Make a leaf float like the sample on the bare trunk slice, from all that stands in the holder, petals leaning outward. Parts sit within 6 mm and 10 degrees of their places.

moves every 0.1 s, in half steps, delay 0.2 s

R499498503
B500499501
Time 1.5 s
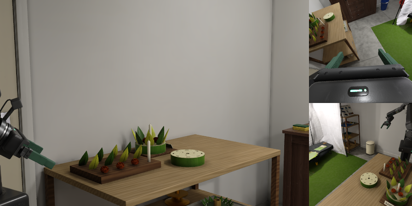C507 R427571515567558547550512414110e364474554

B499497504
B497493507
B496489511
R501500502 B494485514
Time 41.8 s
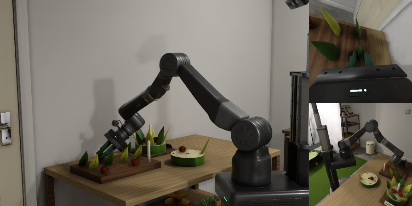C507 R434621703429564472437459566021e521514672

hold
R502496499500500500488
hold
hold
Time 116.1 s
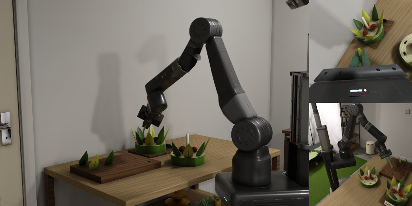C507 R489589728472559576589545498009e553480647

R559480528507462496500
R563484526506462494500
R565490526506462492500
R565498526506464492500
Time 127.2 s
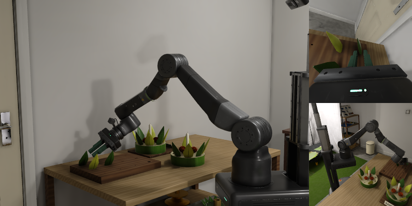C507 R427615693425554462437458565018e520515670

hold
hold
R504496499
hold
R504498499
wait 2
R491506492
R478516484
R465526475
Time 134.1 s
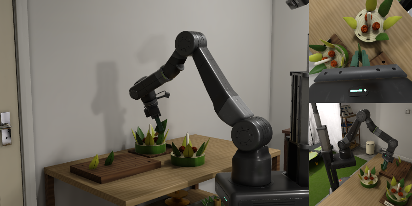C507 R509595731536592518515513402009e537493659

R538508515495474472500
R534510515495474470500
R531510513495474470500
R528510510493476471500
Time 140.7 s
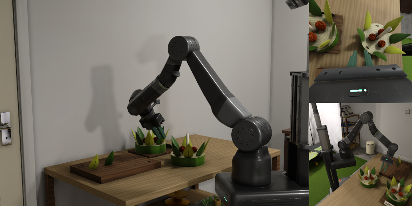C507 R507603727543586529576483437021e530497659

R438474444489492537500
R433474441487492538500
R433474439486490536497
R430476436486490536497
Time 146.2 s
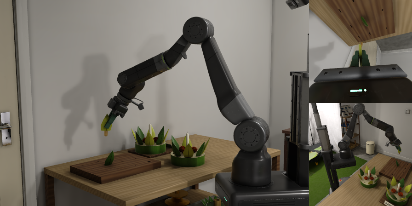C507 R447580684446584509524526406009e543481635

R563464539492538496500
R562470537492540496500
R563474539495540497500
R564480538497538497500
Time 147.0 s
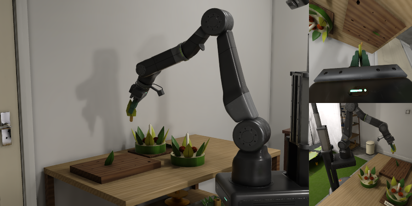C507 R474568701460587528469516406009e560474632

R561500535499538496500
R561504533497540497500
R559508534499540496500
R559514534501538496500
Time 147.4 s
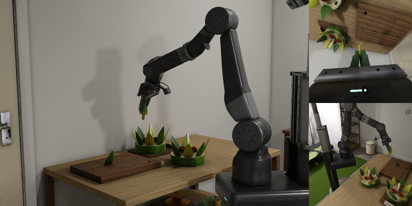C507 R487568709471588537444516419009e564473632

R556520533501538496500
R553522529501540496500
R553528527501540496500
R552534526502538493500
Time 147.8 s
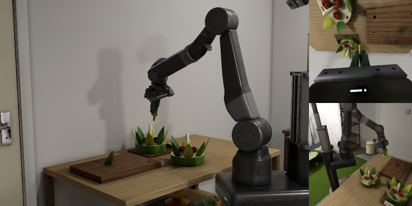C507 R500571716486589543423517439009e564473634

R550540526502538493500
R547548523504538492500
R545556522505538490500
R540566519507538487500
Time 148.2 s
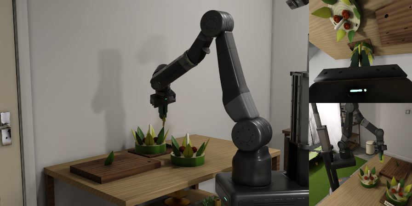C507 R510579722503589545409521463009e560475638

R534576515507536487500
R526584509508532487500
R520586504508526487500
R511572501506518492500
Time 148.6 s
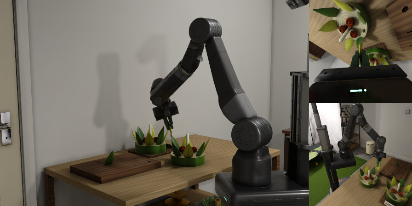C507 R518595726523586546405531490009e550481647

R506552500503510497500
R504532499
R501518497
R501508497500500500500
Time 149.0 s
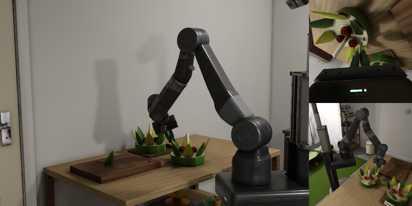C507 R521609727534582546407537502009e539490656

hold
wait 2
R501500497
R501504497
R501508497
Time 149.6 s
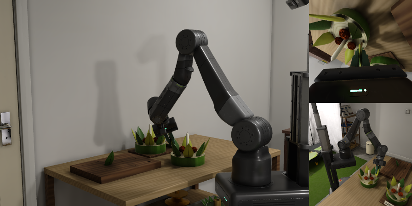C507 R520611727534582546407537502009e538491657

R502508499
R502506499
R501506497
R501506497
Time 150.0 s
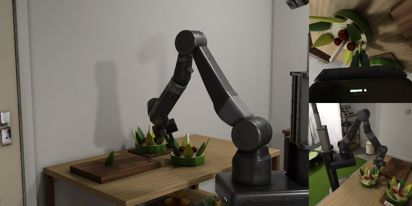C507 R520612727534582546407537502009e537492658

R502508499
R504508499
R503510497
R501510497
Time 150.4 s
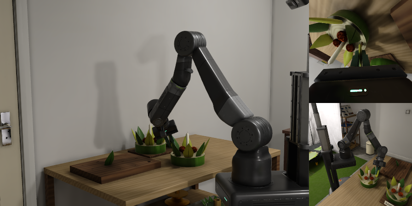C507 R520614727534582546407537502009e536493658

R502510499
R502508499
R501508497
R501510497
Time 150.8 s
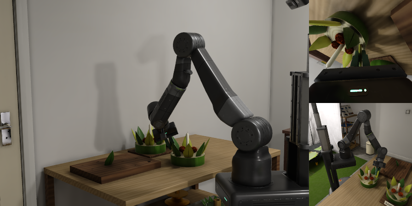C507 R521616727534582546407537502009e535494660

R502510499
R502508499
R501498497
hold
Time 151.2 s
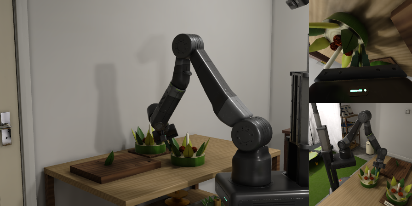C507 R520618727534582546407537502009e534495660

R502496499
R502498499
hold
hold
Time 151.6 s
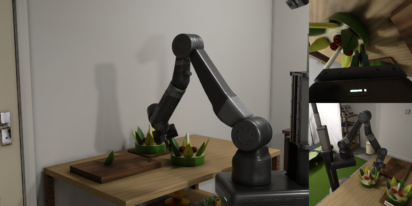C507 R521618727534582546407537502009e534495660

R502498499500500500512
hold
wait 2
R499494496
R494484489
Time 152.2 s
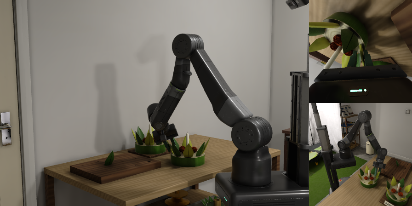C507 R521618727534582545407537502021e534495660

R490468480
R482448470503502501500
R474438464506508506500
R467440462510514512500
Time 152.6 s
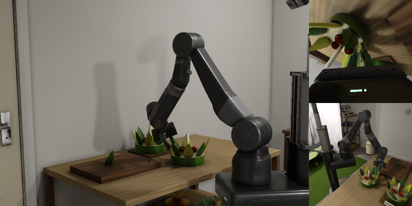C507 R519615725534582546407537502021e535493658

R461448462512518517500
R447456458514520523500
R433458452517520526500
R421460443515518527500
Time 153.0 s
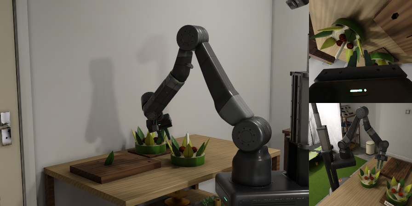C507 R512603717531582548405529513021e538487648

R413464437513516527500
R409470436513514527500
R407474437511512528500
R407480437508512527500
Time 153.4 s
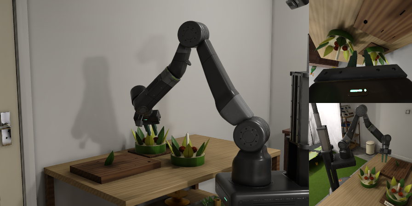C507 R495595706522581554404508528021e538485638

R407486437506514527500
R405492438505516528500
R407500439505518528500
R413514443505522528500
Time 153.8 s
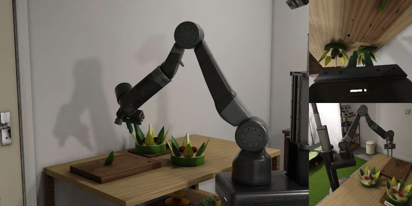C507 R474590693512581558408486537021e533486630

R421526449502526527500
R436542463501530525500
R455554476502530518500
R475558493502526512500
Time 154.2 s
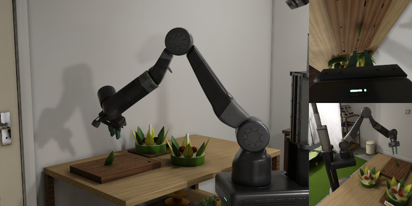C507 R455593681505580559420468551021e522493625

R489552504500520508500
R499536509502512506500
R503520510
hold
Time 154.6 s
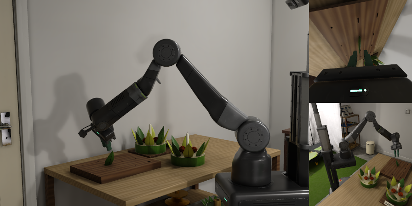C507 R448605679509580559436459565021e512502624

hold
hold
R501506504
R501518510
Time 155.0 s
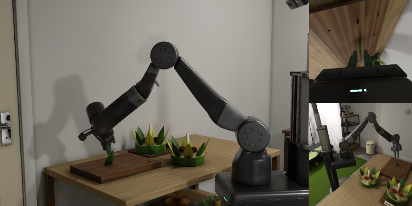C507 R448608680509580559437458566021e511504625

R503534522
R504548532
R505552536500498500500
R506546534
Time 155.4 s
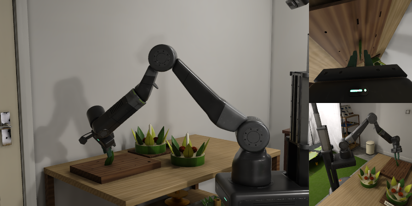C507 R448613684509580559437458566021e509506627

R505530523
R504516511
R503504503
hold
